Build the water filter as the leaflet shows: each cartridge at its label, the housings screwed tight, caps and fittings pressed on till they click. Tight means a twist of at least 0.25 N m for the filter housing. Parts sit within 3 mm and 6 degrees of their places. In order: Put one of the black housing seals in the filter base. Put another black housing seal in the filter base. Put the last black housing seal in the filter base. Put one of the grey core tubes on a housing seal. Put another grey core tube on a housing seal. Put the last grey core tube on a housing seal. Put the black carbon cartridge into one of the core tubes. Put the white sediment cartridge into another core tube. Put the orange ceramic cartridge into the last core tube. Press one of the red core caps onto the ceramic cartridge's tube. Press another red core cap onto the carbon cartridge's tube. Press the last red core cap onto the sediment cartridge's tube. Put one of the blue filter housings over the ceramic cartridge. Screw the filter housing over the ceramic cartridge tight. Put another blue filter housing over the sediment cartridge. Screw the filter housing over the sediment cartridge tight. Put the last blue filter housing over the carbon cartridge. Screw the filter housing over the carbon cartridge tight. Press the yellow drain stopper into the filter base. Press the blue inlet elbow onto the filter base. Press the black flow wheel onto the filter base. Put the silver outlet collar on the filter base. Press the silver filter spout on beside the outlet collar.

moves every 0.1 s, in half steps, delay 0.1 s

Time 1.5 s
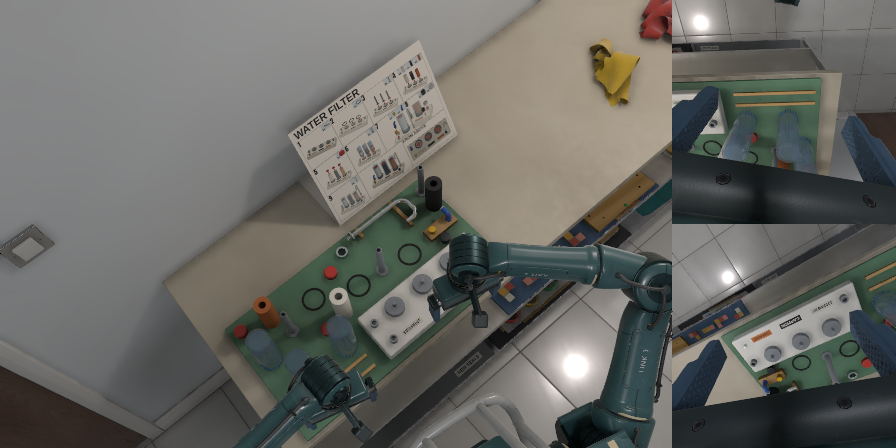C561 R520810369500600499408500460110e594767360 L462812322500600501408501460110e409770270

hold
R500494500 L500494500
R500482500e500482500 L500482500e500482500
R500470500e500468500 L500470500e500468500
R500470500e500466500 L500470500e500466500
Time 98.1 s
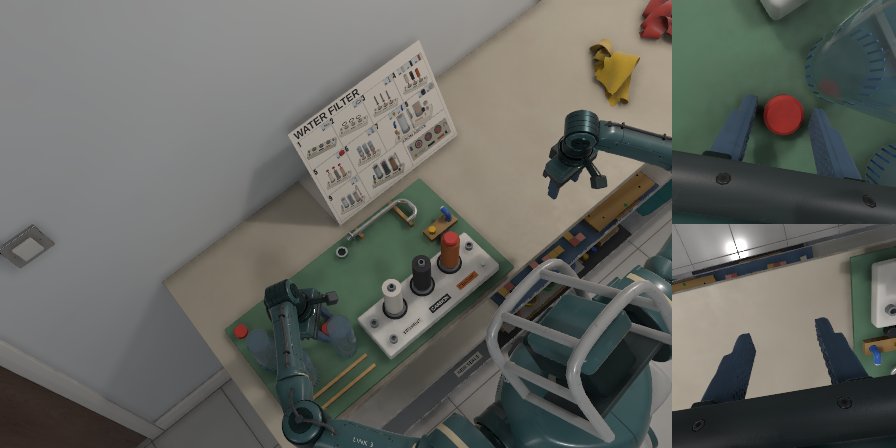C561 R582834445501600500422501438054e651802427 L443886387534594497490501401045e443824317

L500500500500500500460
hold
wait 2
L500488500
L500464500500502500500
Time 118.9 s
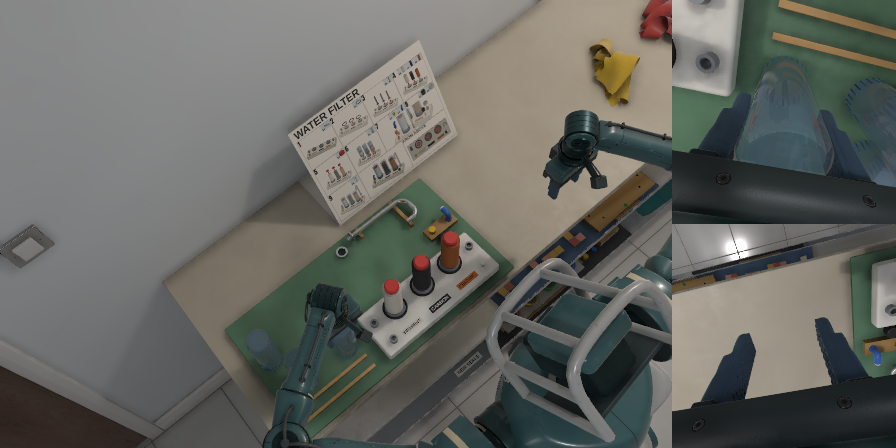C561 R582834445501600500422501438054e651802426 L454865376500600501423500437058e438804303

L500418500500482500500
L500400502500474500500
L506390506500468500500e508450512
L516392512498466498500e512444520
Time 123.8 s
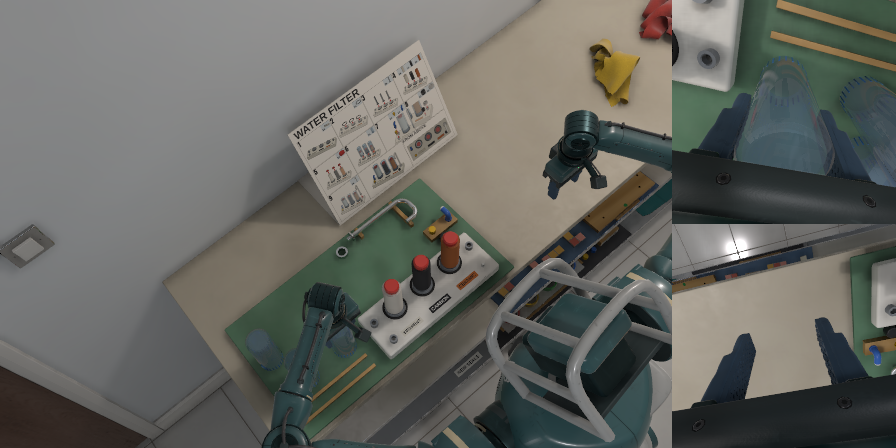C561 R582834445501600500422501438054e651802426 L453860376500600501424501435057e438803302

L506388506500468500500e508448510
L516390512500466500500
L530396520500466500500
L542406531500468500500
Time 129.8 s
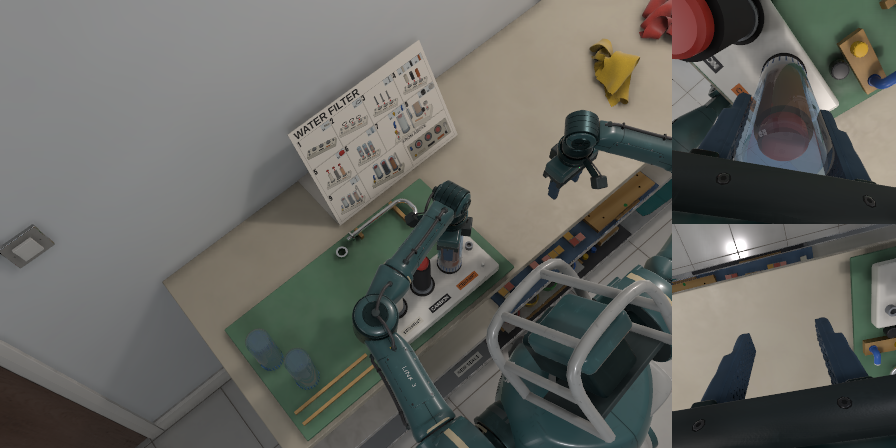C561 R582834445501600500422501438054e651802426 L519855424500600501529499596057e478801360

L498504500500610500500
L498504500500610500500
L498504500500608500500e500504502
L498504500500608500500
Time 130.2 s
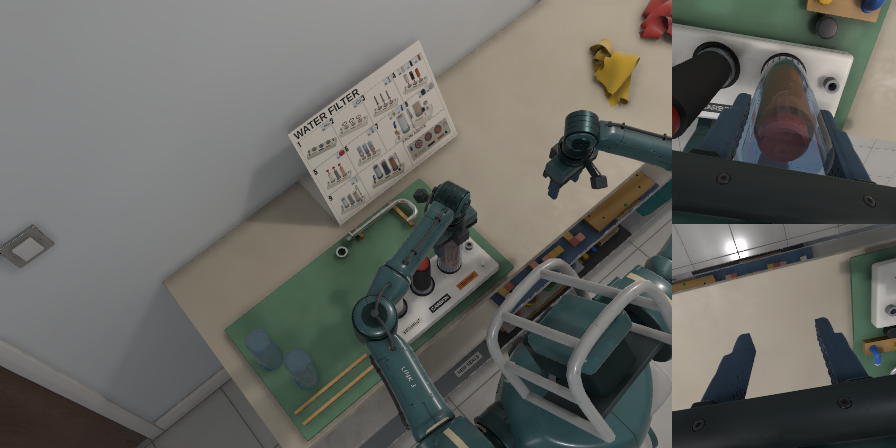C561 R582834445501600500422501438054e651802426 L519855424500600501587499549057e478802360

L500504500500610500500
L500504500500602500500e500504500
L500504500500566500500
hold
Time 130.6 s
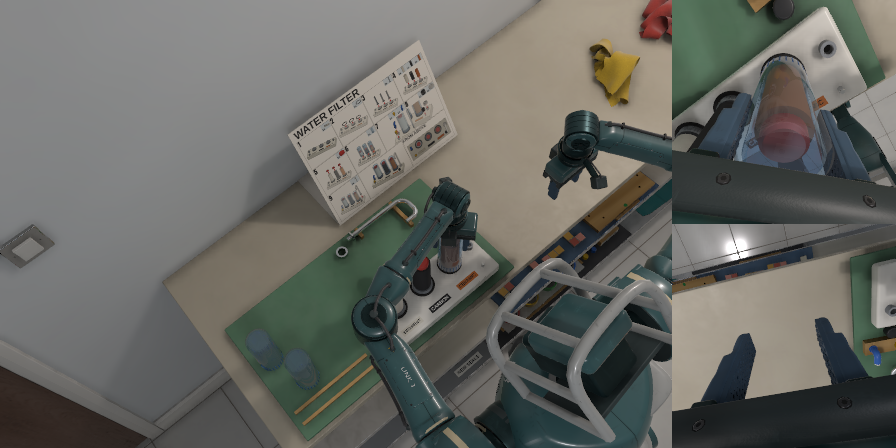C561 R582834445501600500422501438054e651802426 L519855424501600501597500476057e478802361

L500504500500506500500
hold
hold
L500504500500500500513
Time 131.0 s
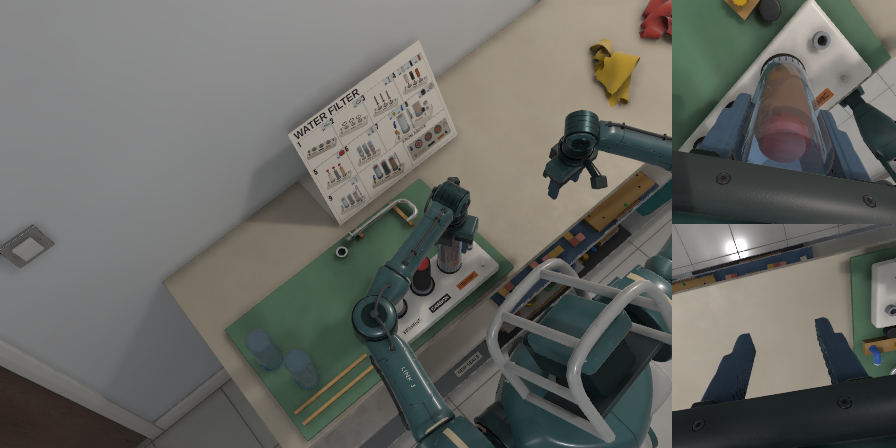C561 R582834445501600500422501438054e651802426 L519855424501600501594500465057e478802361

hold
hold
hold
L500500500500494500500
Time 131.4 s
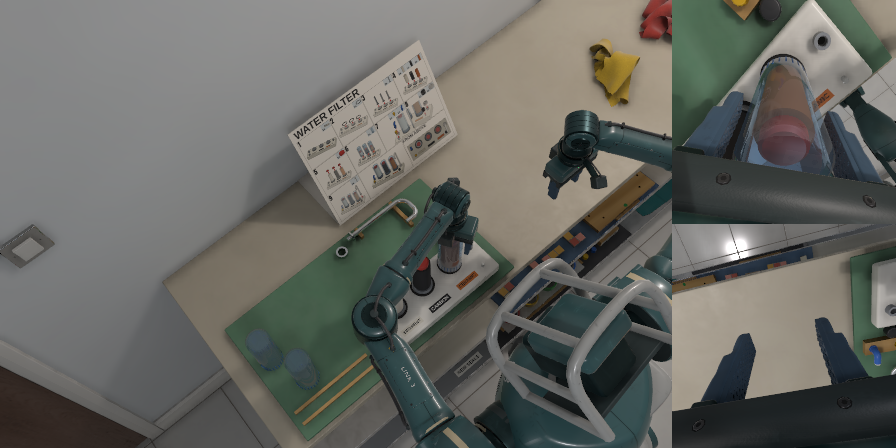C561 R582834445501600500422501438054e651802426 L519855424501600501594500465070e478802361

L498500500500454500500
L498500500500412500500e498496498
L500500500500390500500
L500500500500386500500
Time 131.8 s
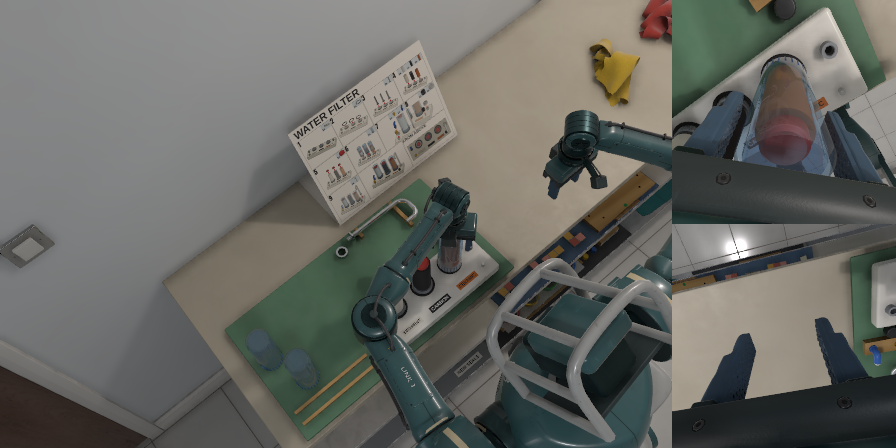C561 R582834445501600500422501438054e651802426 L519855424501600501600499495070e478802360

L500500500500386498500e498494498
L500500500500384498500
L500498500500384500500
L500500500498384500500e502492500
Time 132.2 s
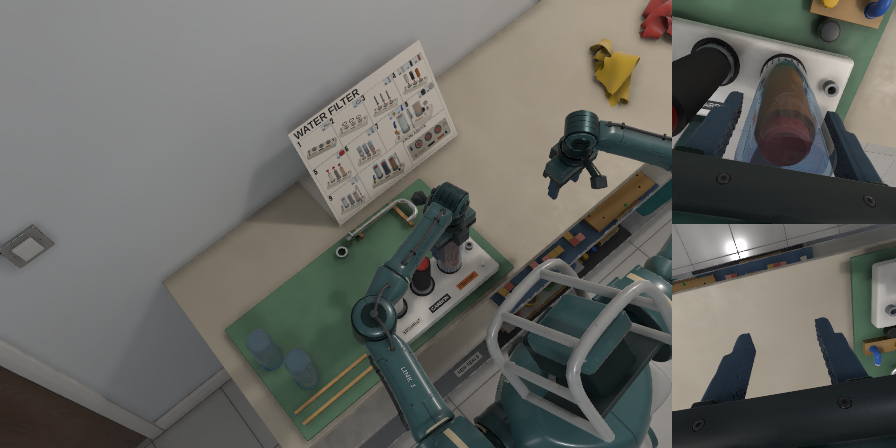C561 R582834445501600500422501438054e651802427 L519855424501600501572498569070e478801360

L500500500498386500500
L500500500500386500500
L500500500500386500500
L500500500500384500500e500490498
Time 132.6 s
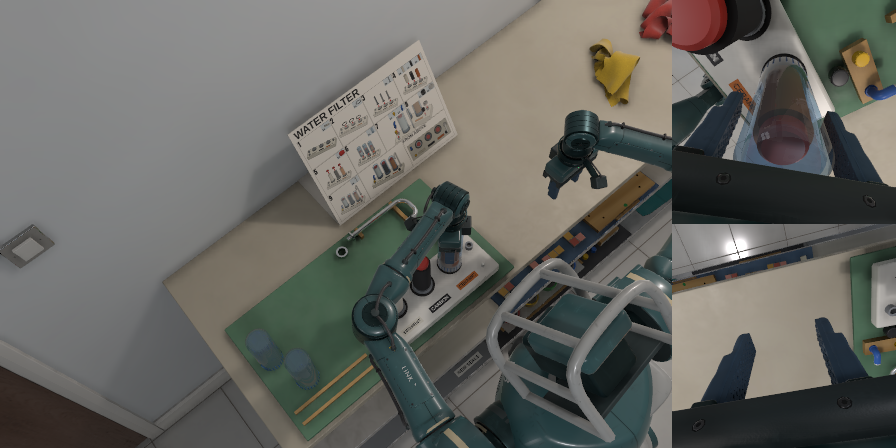C561 R582834445501600500422501438054e651802426 L519855424501600501498499600070e478800360

L500500500500384500500
L500500500500386500500
L500500498498386498500e500496500
L500500500500384498500
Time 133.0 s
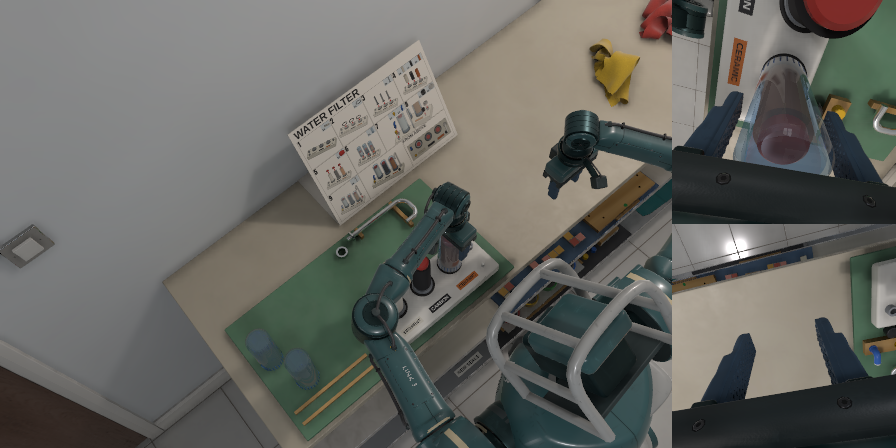C561 R582834445501600500422501438054e651802426 L519855424500600501425499566070e478799360

L500500500500384500500e502488500
L500500500500386500500
L500498500500386500500
L500500500500384500500e502490498
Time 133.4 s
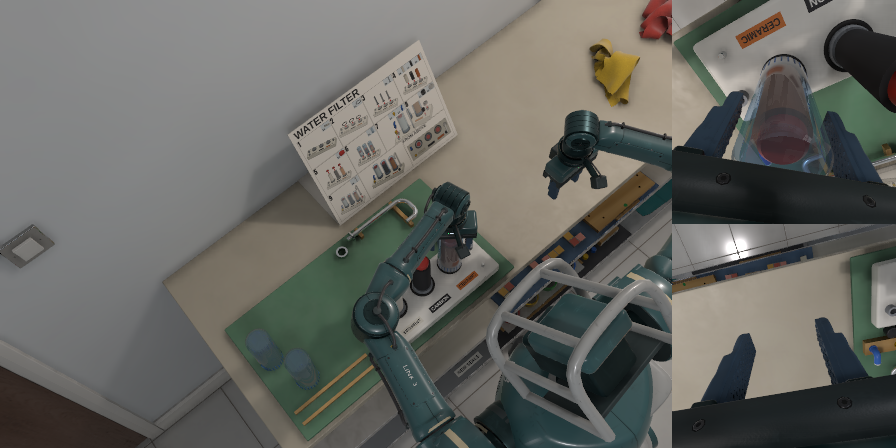C561 R582834445501600500422501438054e651802426 L519855424500600501400501490070e478797360

L500500500500384498500
L500500500500386498500
L500500500498386498500e504492502
L500500500498384500500
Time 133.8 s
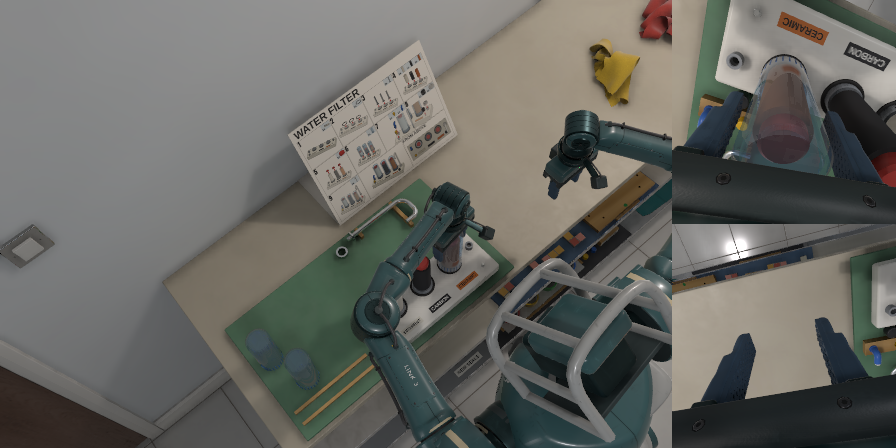C561 R582834445501600500422501438054e651802426 L519855424501600501440501420070e478796360

L500500502500384500500e506482500
L500502500500386500500
L500500500500386500500
L500500500500392500500
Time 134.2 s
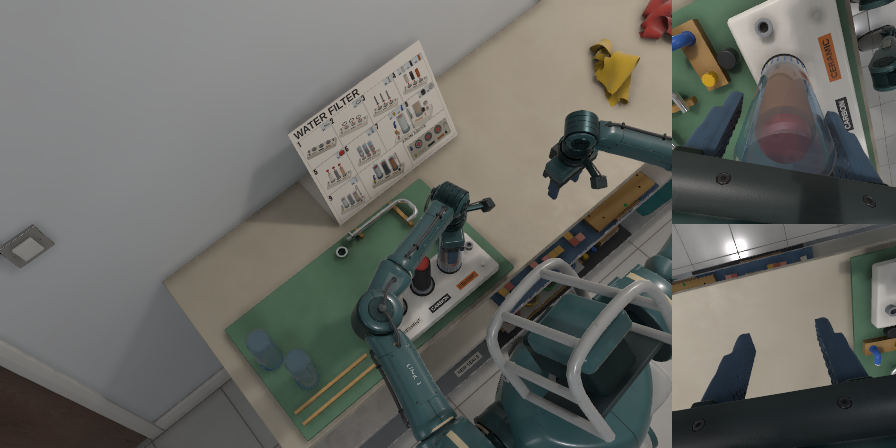C561 R582834445501600500422501438054e651802426 L519855424501600501518501402070e479793360

L500498500500430500500
hold
hold
hold
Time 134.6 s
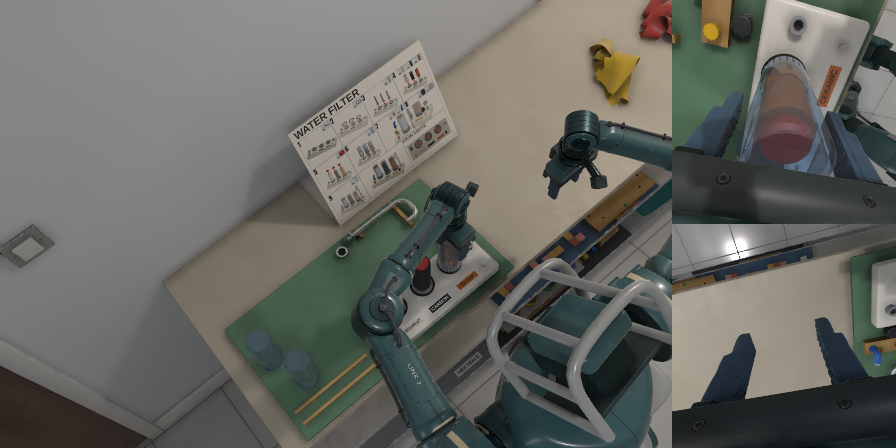C561 R582834445501600500422501438054e651802426 L519855424501600501564500423070e480792360

L500500500500500500460
L500500500500500500460
L500500500500500500460
L500500500500500500460
L500500502500500500490
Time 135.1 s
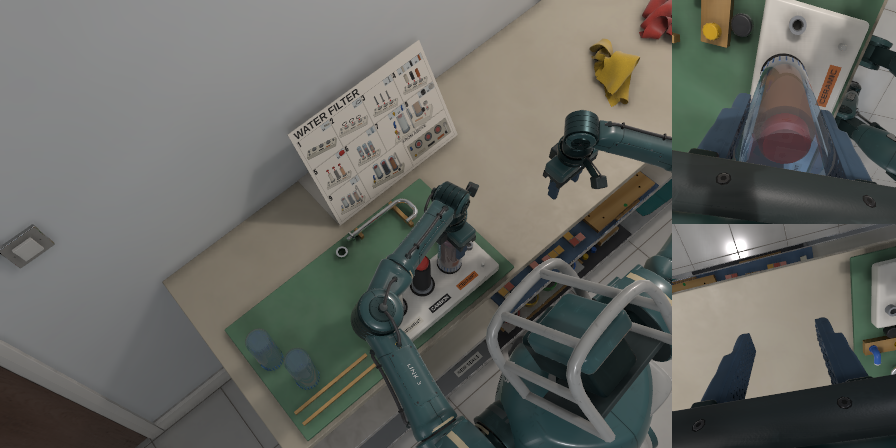C561 R582834445501600500422501438054e651802426 L519855424501600501564500423058e480792360

L500500502500500500490
L500500500500524500490
L500502500500564500500e500500500
L500502500500596500500
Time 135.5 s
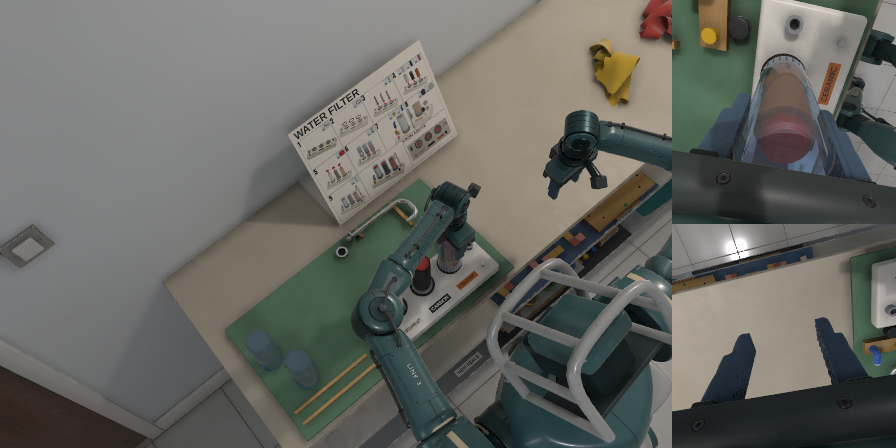C561 R582834445501600500422501438054e651802426 L519855424501600501555500416058e480792360

L500502500500606500500
L500502500500608500500
L500502500500608500500e498508500
L500502500502608500500
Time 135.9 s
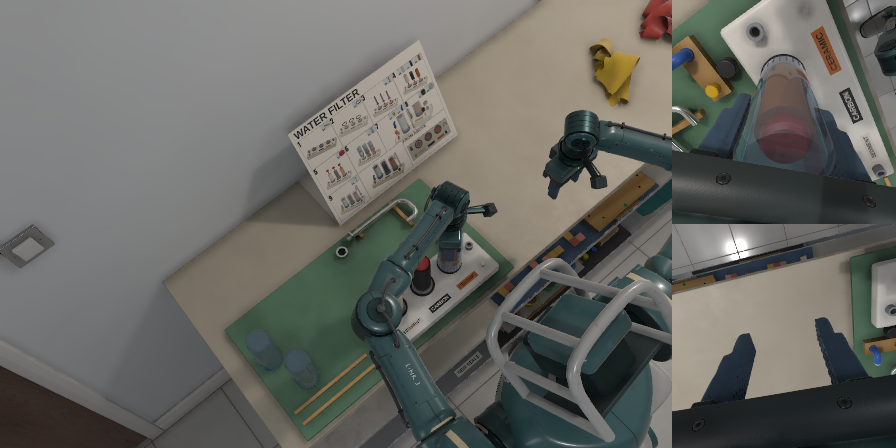C561 R582834445501600500422501438054e651802426 L519855424501600500482500402058e479794360

L500502500502608500500
L500502498502608500500
L500502498502608500500e496506500
L500502498502608500500
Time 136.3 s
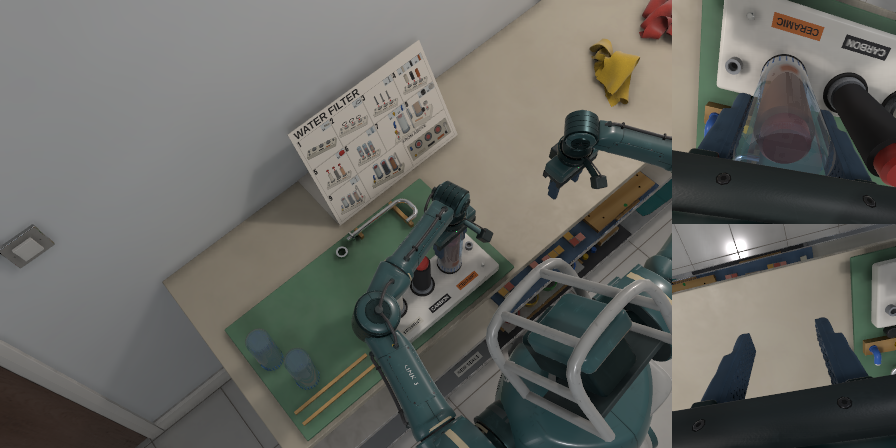C561 R582834445501600500422501438054e651802426 L519855424501600500419501442058e479797360

L500502498502608500500
L500502498502608500500e496504498
L500502498502608500500
L498502498502608500500
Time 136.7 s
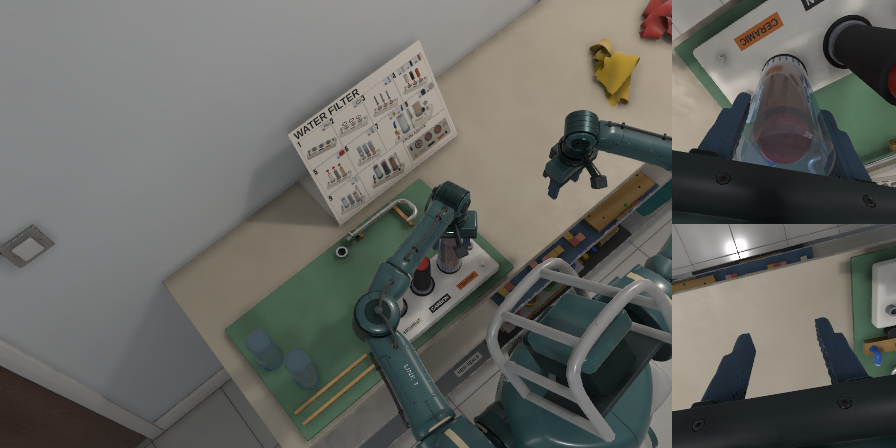C561 R582834445501600500422501438054e651802426 L519856424500600500401500515058e479798360

L498502498502608498500
L498502498502608498500e494508500
L498502498502608498500
L498502498500608498500
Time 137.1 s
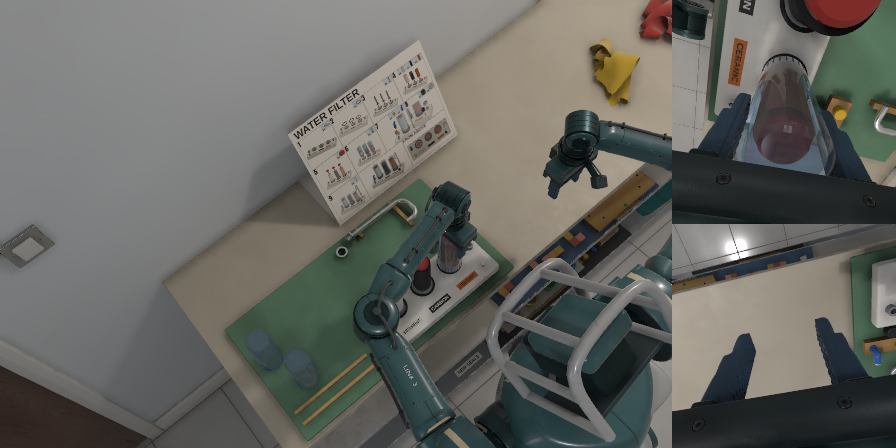C561 R582834445501600500422501438054e651802426 L519856424500600500440500580058e478799361

L498502498500608498500e496504498
L498502500500608498500
L498502500500608498500
L498502500500608498500
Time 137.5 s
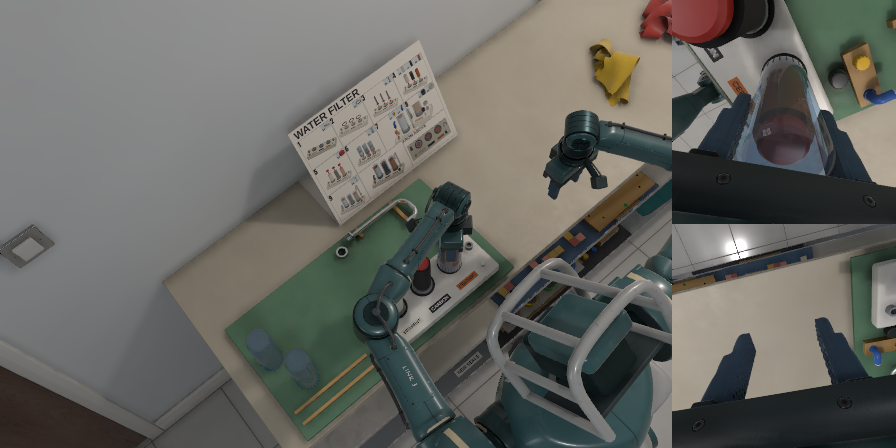C561 R582834445501600500422501438054e651802426 L519856424500600501513499599058e478800361

L498502500500608498500e498502500
L498502500500608498500
L498502500500608498500
L498502500500608500500
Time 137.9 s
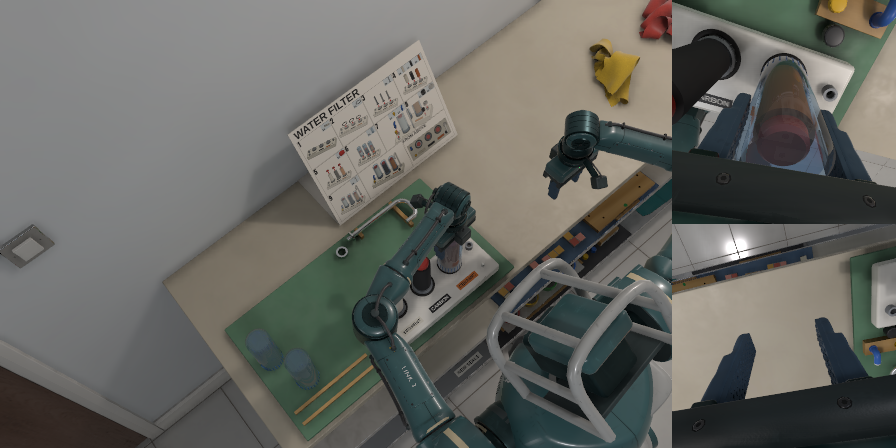C561 R582834445501600500422501438054e651802426 L519856424500600501579499562058e478801360

L498502502500608500500e500502500
L498502502500606500500
L500502502500606500500
L500502502500586500500
